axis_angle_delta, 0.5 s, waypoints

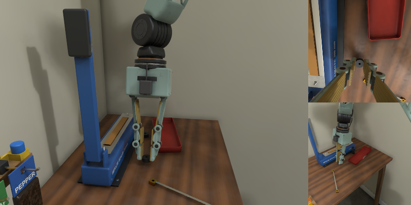R 795 -144 46, 1 22 -97, -100 3 0, 24. Camera 692 451 400, 13 -94 -32, -99 -14 1

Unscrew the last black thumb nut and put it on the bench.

position: -0.1 0.0 -1.3; rotation: -0.57 0.76 0.31 0.3; gripper: 4.0
